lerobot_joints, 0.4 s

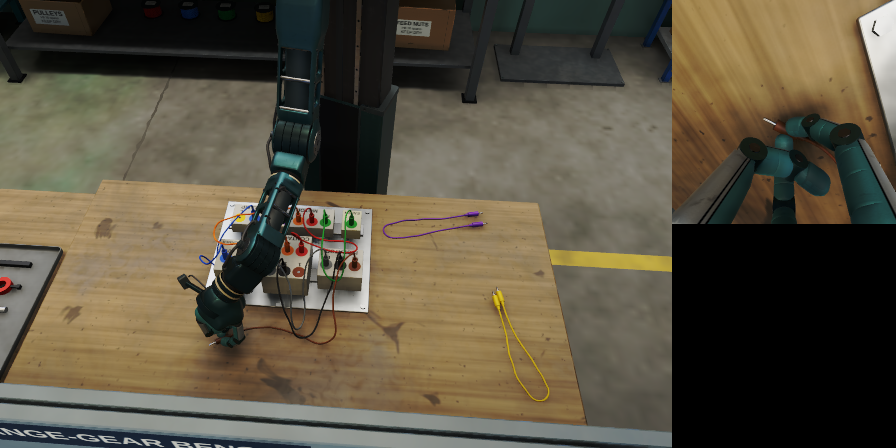R joints -10 12 72 -44 -53 -116, 527 0 857, 15 -11 -98, -80 57 -19, 18, tips 0 30 105, 10 6 150, -10 6 150. Torso joints 825. Base. Camera 901 438 1866, -58 -27 -77, -42 91 0
{"j1.pos": -10.5, "j2.pos": 12.1, "j3.pos": 71.9, "j4.pos": -44.2, "j5.pos": -53.2, "j6.pos": -116.4, "grip.pos": 12, "thumb_x.pos": 0.0, "thumb_y.pos": 29.6, "thumb_z.pos": 105.5, "index_x.pos": 9.7, "index_y.pos": 5.6, "index_z.pos": 149.9, "middle_x.pos": -9.8, "middle_y.pos": 5.7, "middle_z.pos": 149.8, "t1.pos": 824.7, "forward.pos": 0.0, "left.pos": 0.0, "turn_left.pos": 0.0}

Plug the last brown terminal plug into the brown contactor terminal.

{"j1.pos": -10.5, "j2.pos": 12.1, "j3.pos": 71.9, "j4.pos": -44.3, "j5.pos": -53.3, "j6.pos": -116.3, "grip.pos": 23, "thumb_x.pos": 0.0, "thumb_y.pos": 29.6, "thumb_z.pos": 106.3, "index_x.pos": 18.7, "index_y.pos": 10.6, "index_z.pos": 148.9, "middle_x.pos": -20.3, "middle_y.pos": 11.2, "middle_z.pos": 148.2, "t1.pos": 824.7, "forward.pos": 0.0, "left.pos": 0.0, "turn_left.pos": 0.0}
